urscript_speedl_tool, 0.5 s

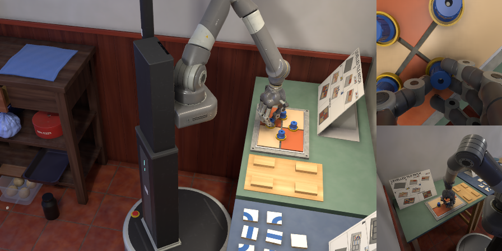R 396 1334 1709, 0 100 0, -91 0 -41, 18, tips 0 -20 175, 30 11 177, 0 21 178, -30 -3 172. Base. Camera 1390, 0 63 78, 100 -1 0

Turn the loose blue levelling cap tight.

speedl(in_tool([0.006, -0.016, 0.000, 0.01, -0.01, 1.42]), a=5)
rq_move(247)
set_thumb([0.000, 0.000, 0.000])
set_index([0.000, 0.005, 0.002])
set_middle([0.000, -0.006, -0.003])
set_ring([0.000, 0.000, 0.000])
set_base([0.000, 0.000, 0.000])
